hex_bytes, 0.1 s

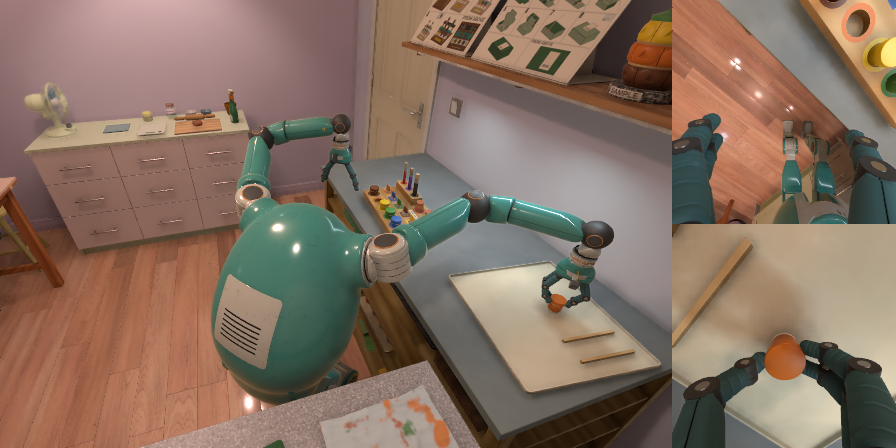R 656 748 712, -3 100 0, -86 -2 51, 31, tips 0 -25 145, 12 24 146, -12 23 145. L 23 647 1239, 0 100 0, 84 0 -54, 126, tips 0 75 145, 12 -74 147, -12 -74 147. Base. Camera 796, 1 56 83, 100 -1 0

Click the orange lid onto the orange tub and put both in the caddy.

80B8047B2800800800DEE800800800800800800800800800800800800800800800000800800800800800800800800800800800800
